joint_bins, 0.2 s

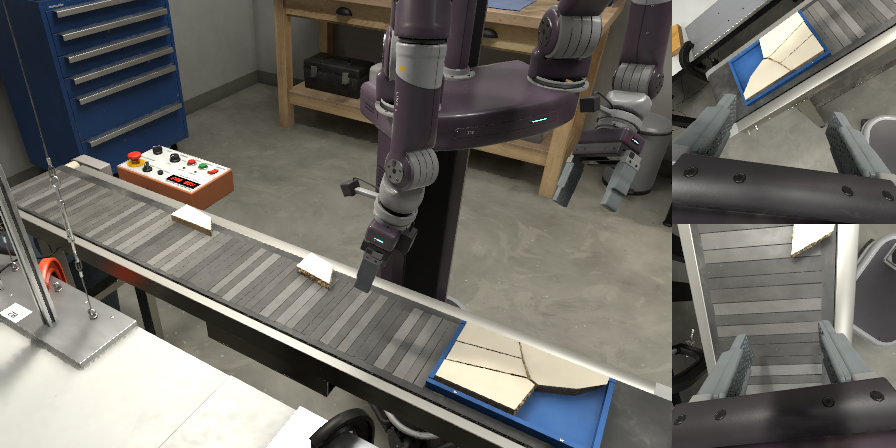R joints 29 20 49 100 -42 20 -30, 285 -372 97, -18 -16 -97, -67 74 0, 69. L joints -19 27 8 134 -50 -37 153, 400 -37 229, 34 -60 -72, -90 0 -43, 94. Torso joints 734. Base. Camera 959 -736 703, -76 33 -55, 40 92 1

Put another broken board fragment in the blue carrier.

158 113 145 133 99 121 132 187 128 128 128 128 128 128 128 255 128 128 128 128
